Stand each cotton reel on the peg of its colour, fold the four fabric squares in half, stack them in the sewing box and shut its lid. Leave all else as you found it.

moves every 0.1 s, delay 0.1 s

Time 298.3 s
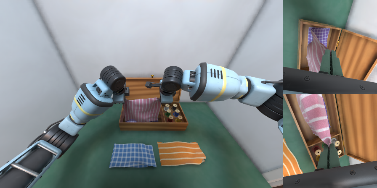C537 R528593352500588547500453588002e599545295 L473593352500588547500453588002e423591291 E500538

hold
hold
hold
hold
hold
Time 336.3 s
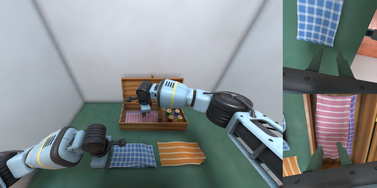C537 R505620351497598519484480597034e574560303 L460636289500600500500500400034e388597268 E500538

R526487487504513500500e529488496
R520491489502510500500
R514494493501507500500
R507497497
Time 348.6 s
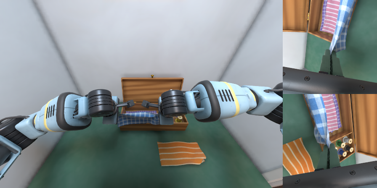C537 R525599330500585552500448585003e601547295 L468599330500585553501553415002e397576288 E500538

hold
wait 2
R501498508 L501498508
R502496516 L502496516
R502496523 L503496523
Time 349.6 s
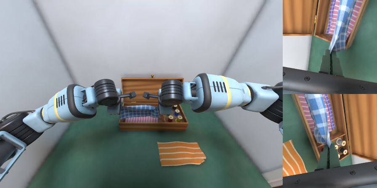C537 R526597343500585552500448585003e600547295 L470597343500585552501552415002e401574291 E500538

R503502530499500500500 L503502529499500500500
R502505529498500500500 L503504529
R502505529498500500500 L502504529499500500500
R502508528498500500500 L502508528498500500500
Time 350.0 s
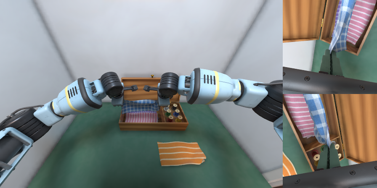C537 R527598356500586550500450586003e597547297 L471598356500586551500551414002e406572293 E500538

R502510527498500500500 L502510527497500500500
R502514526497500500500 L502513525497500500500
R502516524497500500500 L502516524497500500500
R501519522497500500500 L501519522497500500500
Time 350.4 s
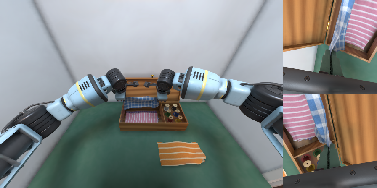C537 R528603370500589546500454589003e589551300 L471604369500589546500546411002e415572297 E500538

R500521521498500500500 L500521521497500500500
R500523518498500500500 L500523518498500500500
R500524515498500500500e484510503 L501524515498500500500
R500519510498500500500 L500519511
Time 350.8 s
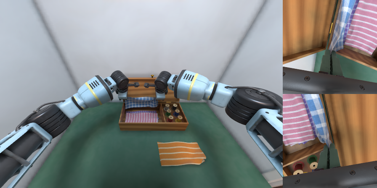C537 R528612377500591542500458591003e583555301 L472612377500591542500542409002e421573298 E500538

R500512506 L500512506
R500506502 L500506502500500500500
R500502500
hold
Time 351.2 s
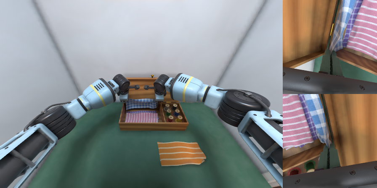C537 R528618381500591541500459591003e579558302 L472619381500591541500541409002e424574298 E500538

hold
hold
hold
hold
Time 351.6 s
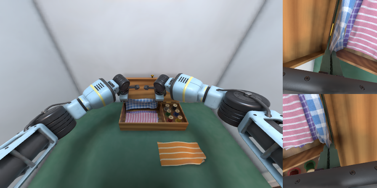C537 R528618381500591541500459591003e579558302 L472618381500591541500541409002e424574298 E500538

hold
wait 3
R500504501 L500504501499500500500
R500508501499500500500 L500508502
R500513501 L500512500498500500500
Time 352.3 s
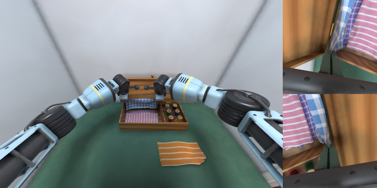C537 R528619381500591540500460591003e579559302 L472620381500592540500540408002e425575298 E500538

R500514500499499501500 L500513498497500500500
R501515498 L500512493
R501514496498500500500 L501510489498500500500
R500511492 L500509487498500500500
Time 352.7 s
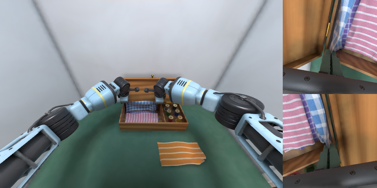C537 R528625381499592539500461592003e578562302 L472624380500593538500538407002e425576298 E500538

R499510489498500500500 L500509486498500500500
R500510487497500500500 L499510487497500500500
R500509487497500500500 L500510488496500500500e494502498
R500509488497500500500 L500510488497500500500e494502498
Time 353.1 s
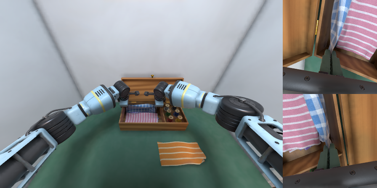C537 R528630376500593536500464593003e580564301 L472629374500594535500535406002e423580296 E500538

R501510488497500500500 L500510488497500500500
R500510488497500500500 L499511487497500500500
R500511487496500500500 L500511487497500500500
R499510487496500500500 L500510488497500500500
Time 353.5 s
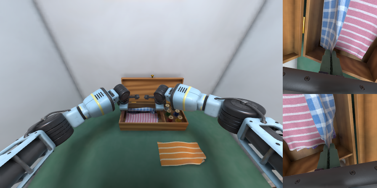C537 R528635370500595531500469595003e582567300 L472634368500595530500530405002e420582295 E500538

R500509487497500500500e503500499 L500510488496500500500
R500510487497500500500 L500510488496500500500
R500509488496500500500 L500510487497500500500
R500510487496500500500 L500511487497500500500
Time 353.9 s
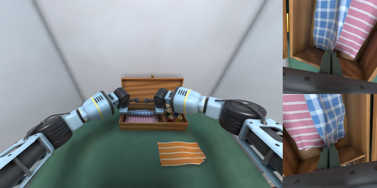C537 R528639365500597526500474597003e583568300 L472638362500597525500525403002e418585293 E500538

R500508487497500500500 L500510488497500500500
R500508486497500500500 L500509487497500500500
R500509487496500500500 L500510487497500500500
R500507490497500500500 L500507490497500500500
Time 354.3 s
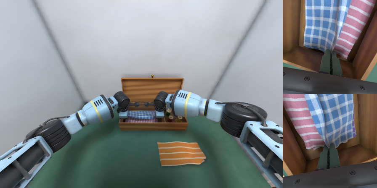C537 R528642359500598522500478598003e585569299 L472642357500598521500521402002e417587292 E500538

R500504494498500500500 L499504494
R500502497 L500502497
hold
hold
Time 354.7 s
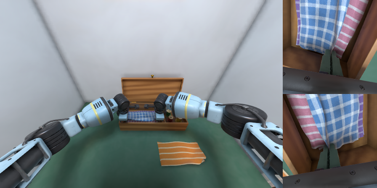C537 R528645356500598519500481598003e585570299 L472645354500598519500519402002e417588291 E500538

hold
R500500500500500500540 L500500501500500500540
hold
L500500500
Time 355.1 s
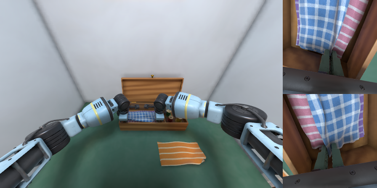C537 R528645356500598519500481598018e585570299 L472645354500598519500519402012e417588291 E500538

hold
hold
hold
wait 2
R500495498 L500495499
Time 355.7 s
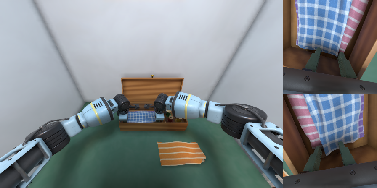C537 R528645356500598519500481598043e585570299 L472645354500598519500519402042e417588291 E500538

R500489497 L500489497
R500482496 L500482496
R500478496 L499478496
R500475497 L500475497
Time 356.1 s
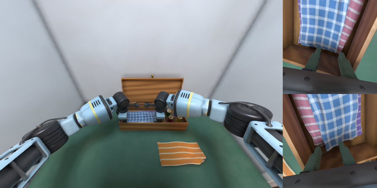C537 R528639355500598519500481598043e587568298 L472639353500598519500519402042e415587291 E500538

R500477498e505486501 L500478497
R500486499 L500487498
hold
hold
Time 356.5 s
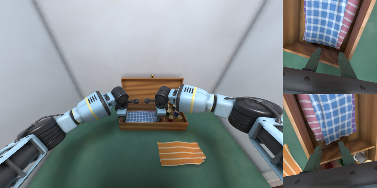C537 R528631354500598519500481598043e589563299 L472631352500598519500519402042e414584292 E500538

hold
R502490497501500500493 L503490497501501500493
R506479492502500500500 L506479493
R512473486502500500493 L512473488502500500497
R518474481502500500500 L518475482502500500500
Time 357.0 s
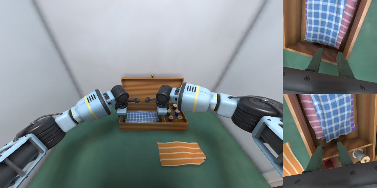C537 R530625352500598521500479598035e595559297 L474625350500598520500520402034e413581293 E500538

R525480477500500500500 L525480477
R530487474498500500500e533489483 L529487474498500500500
R533493474 L532492474
R534495476498500500500 L532493475498500500500e521497506
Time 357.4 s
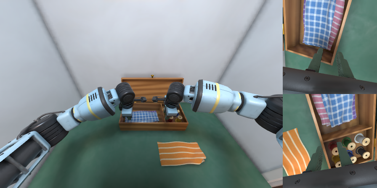C537 R541617341500598521500479598035e610555290 L485617340500598520500520402034e420581295 E500538

R535497476497500500500 L533496474498500500500e520491508
R534497478 L531498476498500500500e521490507
R526499483499500500500 L524499482e518495504
R517500489499500500500 L516499488499500500500e512495503
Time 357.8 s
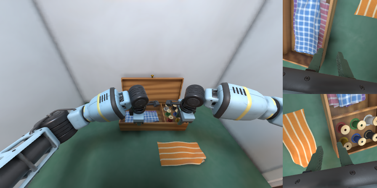C537 R555616332500598519500481598035e620554281 L498616330500598518500518402034e426578297 E500538

R508501495 L507500494e506495503
hold
hold
hold
